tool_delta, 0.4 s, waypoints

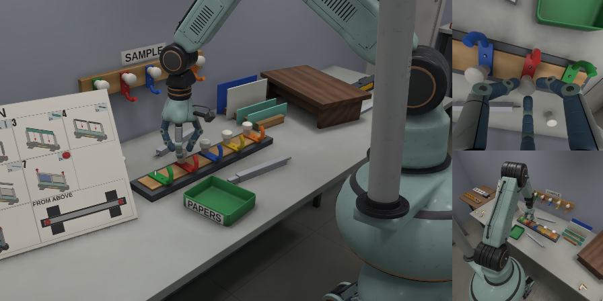R -100 587 1109, 0 100 0, -86 0 -50, 32, tips 0 -24 146, 21 12 146, -20 12 146. Base. Camera 662, 2 47 88, 100 -4 0

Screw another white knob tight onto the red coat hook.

R500500500501501392499t500502499i500500500m501499500
